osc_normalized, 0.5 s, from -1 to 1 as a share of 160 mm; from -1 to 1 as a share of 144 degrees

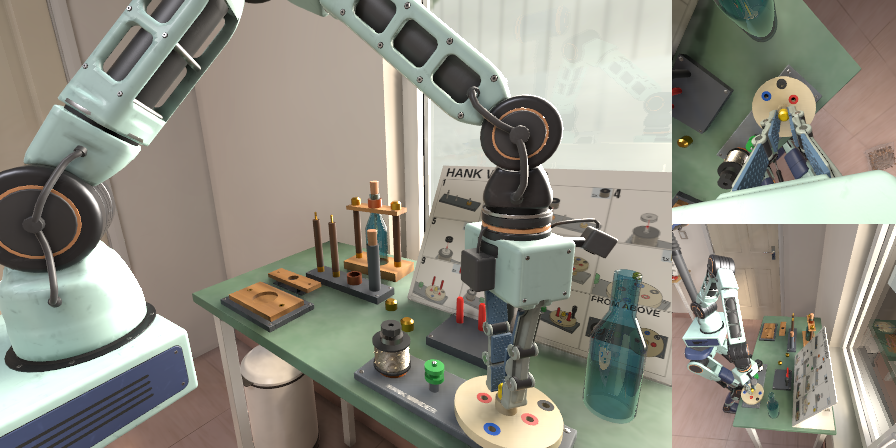R 317 -394 854, 1 0 -100, -64 -77 0, 17. Base. Camera -71 -485 1157, 73 62 -27, 63 -77 -8

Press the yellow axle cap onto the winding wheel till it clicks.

[0.000, 0.004, -0.064, 0.000, 0.000, 0.000, 0.87, 0.000, 0.000, 0.000]
